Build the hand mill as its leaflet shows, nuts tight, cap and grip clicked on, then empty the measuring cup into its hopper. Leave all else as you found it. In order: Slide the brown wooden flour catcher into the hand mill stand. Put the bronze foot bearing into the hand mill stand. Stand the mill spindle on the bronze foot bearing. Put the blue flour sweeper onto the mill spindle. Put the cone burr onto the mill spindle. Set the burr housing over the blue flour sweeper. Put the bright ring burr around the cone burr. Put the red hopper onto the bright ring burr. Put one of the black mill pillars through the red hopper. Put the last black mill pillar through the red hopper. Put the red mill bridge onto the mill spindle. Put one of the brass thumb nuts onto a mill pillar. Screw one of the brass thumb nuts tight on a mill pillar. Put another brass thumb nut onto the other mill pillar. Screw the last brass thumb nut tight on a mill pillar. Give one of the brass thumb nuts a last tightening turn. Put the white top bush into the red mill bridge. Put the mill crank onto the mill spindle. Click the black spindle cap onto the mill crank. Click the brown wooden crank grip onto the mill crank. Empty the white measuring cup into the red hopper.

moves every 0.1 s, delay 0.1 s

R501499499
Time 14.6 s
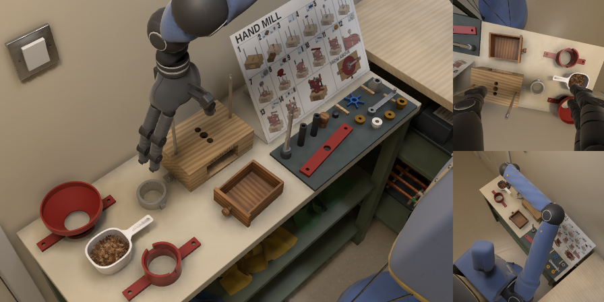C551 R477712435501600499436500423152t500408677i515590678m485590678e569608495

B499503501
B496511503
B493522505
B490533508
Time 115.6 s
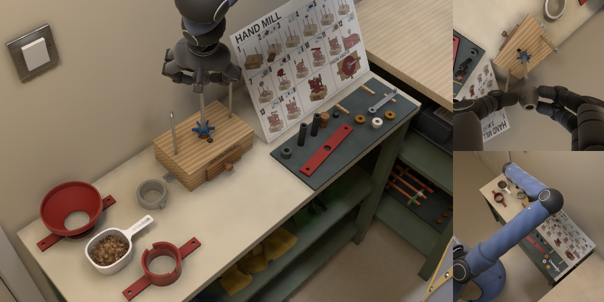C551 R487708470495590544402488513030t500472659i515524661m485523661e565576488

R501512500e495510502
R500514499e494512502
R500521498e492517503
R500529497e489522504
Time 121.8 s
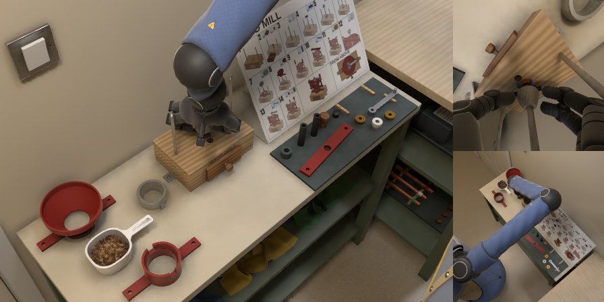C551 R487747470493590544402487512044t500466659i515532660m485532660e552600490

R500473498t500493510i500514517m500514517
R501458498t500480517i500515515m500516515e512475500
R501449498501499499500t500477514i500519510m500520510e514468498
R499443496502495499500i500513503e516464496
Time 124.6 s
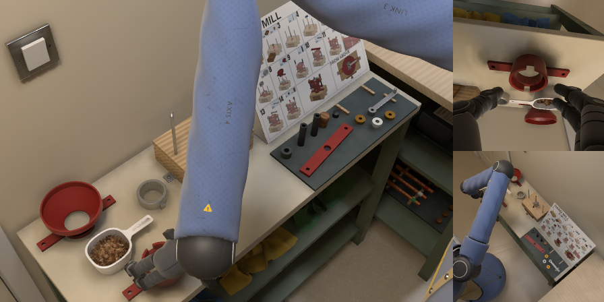C551 R467754388459581542430501429096t500440677i515558678m485559678e507606426

hold
hold
R501499500
hold
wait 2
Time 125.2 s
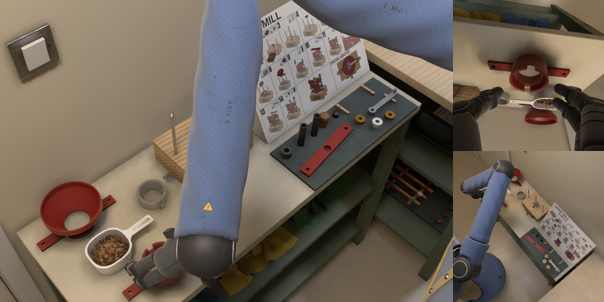C551 R467754388459581542430501429096t500440677i515558678m485559678e508606427

R502505500499500501500
R503512500
R502516500
R501515499
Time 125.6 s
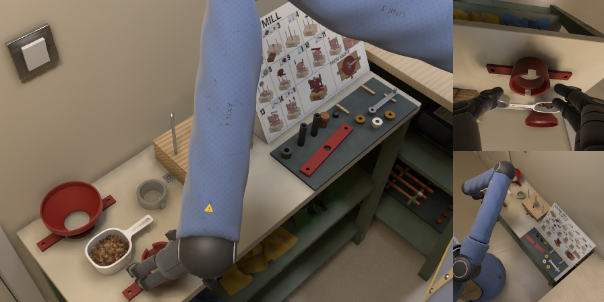C551 R468758389458581541430500429096t500440677i515558678m485559678e507608427

R500513498
R501510498
R501506499
hold
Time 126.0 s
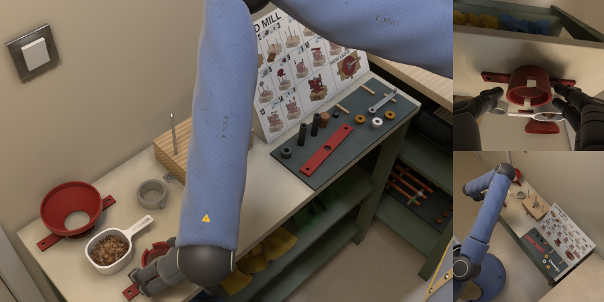C551 R468763388458581541430500429096t500440677i515558678m485559678e506614427

hold
hold
Rt500506500i500494500m500495500
hold
Ri500494500
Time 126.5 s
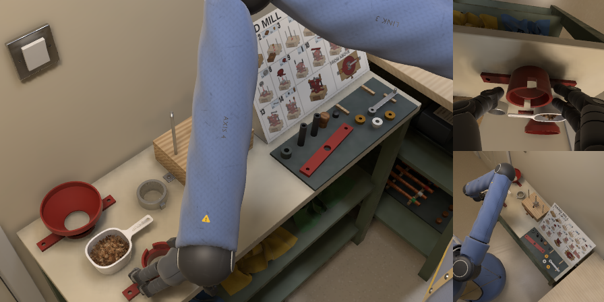C551 R468763389458581541430500429091t500443677i515556678m485557678e506614427

Rt500502500i500495500m500495500
Rt500504500i500495500m500495500
Rt500504500i500495500m500495500
Rt500505500i500500501m500495500
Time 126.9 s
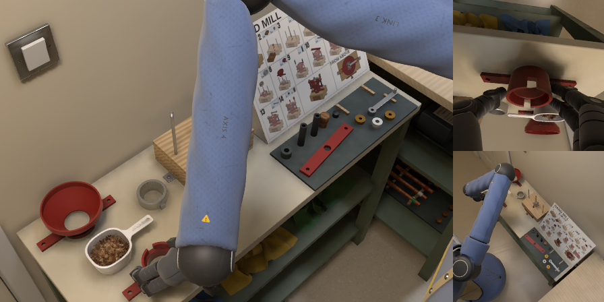C551 R468763388458581541430500429081t500447677i515551678m485551678e506614427

Rt500500501i500501500m500495499
Rt500504500i500496500m500497500
Rt500514498i500488499m500490499
Rt500525496i500481498m500483498
Rt500526495i500480497m500481497
Rt500527495i500479497m500479497
Ri500478497
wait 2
R501488499e502489501
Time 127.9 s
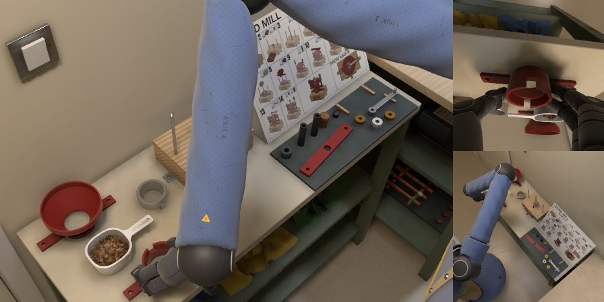C551 R468764389458581541430500429075t500451677i515549678m485548678e506614427

R501476501
R504468511
R508466525
R510465537e523469539
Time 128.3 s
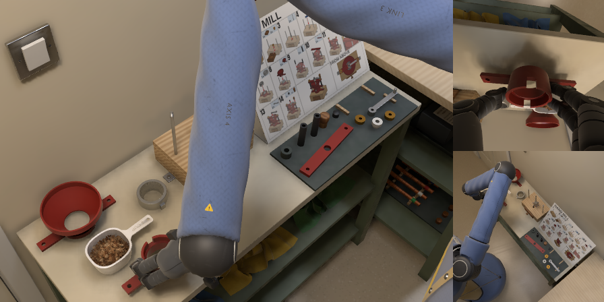C551 R468756391458581541430500429075t500451677i515549678m485548678e508607429

R511466543e527469542
R511464544e531469543
R511462542e535468544
R510460539e538468542
